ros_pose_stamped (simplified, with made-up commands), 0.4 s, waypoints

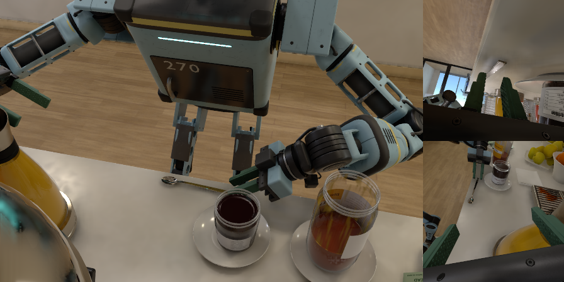R 481 -223 217, 3 88 -48, 90 18 39, 110. L 411 150 28, 9 -79 -61, 99 12 0, 24. Camera 961 233 665, -72 -17 -68, -24 97 0
right_pose: {position: {x: 0.4810, y: -0.2234, z: 0.2171}, orientation: {x: -0.468, y: -0.722, z: -0.438, w: 0.262}}
right_gripper: {position: 0.1100}
left_pose: {position: {x: 0.4115, y: 0.1504, z: 0.0279}, orientation: {x: 0.596, y: 0.670, z: -0.293, w: 0.331}}
left_gripper: {position: 0.0236}

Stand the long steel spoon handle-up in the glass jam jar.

left_pose: {position: {x: 0.4111, y: 0.1516, z: 0.0126}, orientation: {x: 0.596, y: 0.670, z: -0.293, w: 0.331}}
